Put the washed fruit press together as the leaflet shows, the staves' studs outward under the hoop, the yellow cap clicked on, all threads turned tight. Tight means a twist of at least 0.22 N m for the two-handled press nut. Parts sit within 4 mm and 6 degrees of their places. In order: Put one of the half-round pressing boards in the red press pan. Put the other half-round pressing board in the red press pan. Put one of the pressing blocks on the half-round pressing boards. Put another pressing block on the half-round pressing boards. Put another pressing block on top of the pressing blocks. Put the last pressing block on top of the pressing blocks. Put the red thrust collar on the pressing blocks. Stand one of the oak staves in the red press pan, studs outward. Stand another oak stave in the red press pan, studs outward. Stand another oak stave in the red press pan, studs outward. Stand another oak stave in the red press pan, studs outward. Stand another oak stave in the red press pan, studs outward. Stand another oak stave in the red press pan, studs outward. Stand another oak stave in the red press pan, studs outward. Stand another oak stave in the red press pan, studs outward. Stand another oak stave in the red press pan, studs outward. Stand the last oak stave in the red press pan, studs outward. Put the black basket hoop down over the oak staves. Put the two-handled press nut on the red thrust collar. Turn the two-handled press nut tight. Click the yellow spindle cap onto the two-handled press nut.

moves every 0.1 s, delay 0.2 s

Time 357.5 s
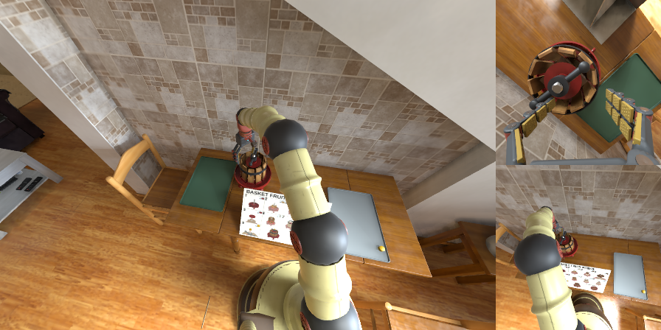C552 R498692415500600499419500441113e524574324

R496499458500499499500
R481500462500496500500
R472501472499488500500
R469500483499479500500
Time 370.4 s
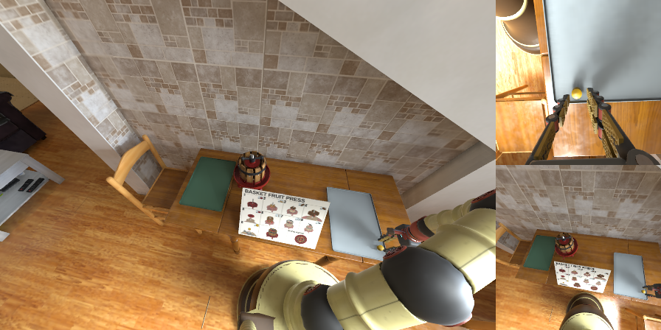C552 R676737305500600500519500598038e625579279

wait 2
R498500498
R498502498
R498507497
R498511497
R498513497
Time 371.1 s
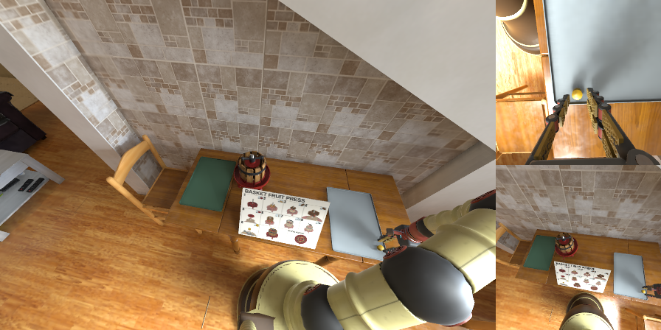C552 R676738305500600500519500598038e625579280

R499512498
R498509499
R498505499
hold
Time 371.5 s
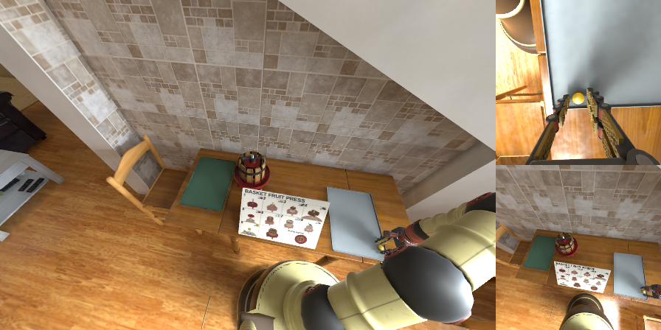C552 R675744304500600500519500598038e627583280

R499499499
R499498499500500499478
Re509499504
hold
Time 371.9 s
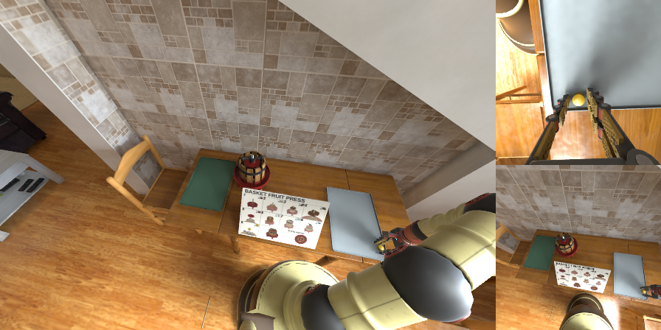C552 R675745304500600500519500598038e628585280

R499499500
hold
R499498499
hold
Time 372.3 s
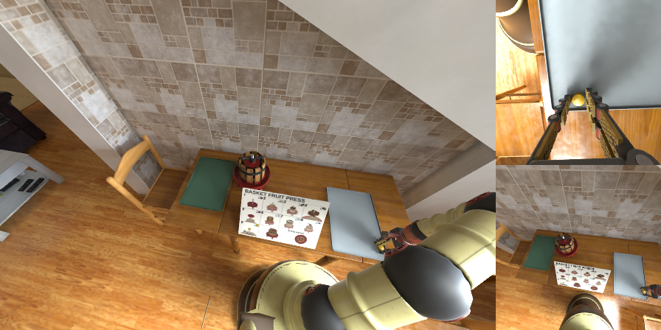C552 R675745304500600500519500598029e628584281

hold
Re508500502
hold
hold
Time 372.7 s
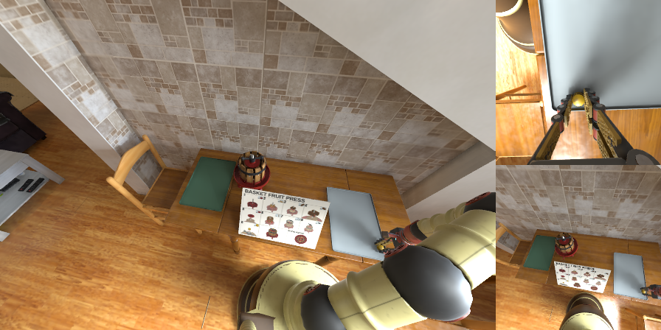C552 R675745304501600500519500598024e628584281

hold
hold
R499492500
R498485500
R494478503
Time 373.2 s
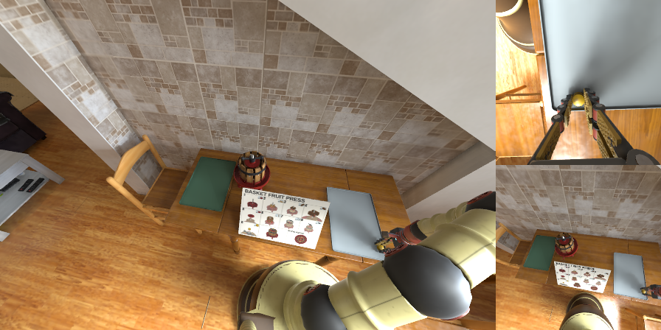C552 R675745304500600500519500598024e629584281

R488474506500498501500
R479474514500496501500
R470476522500495501500
R459476529500493501500
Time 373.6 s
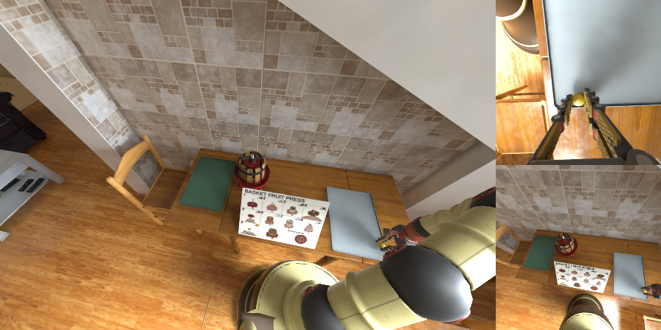C552 R673737305500600500518500598024e624577281

R451475533500491501500
R447475535500490501500
R445477536500489501500
R445478537500489502500
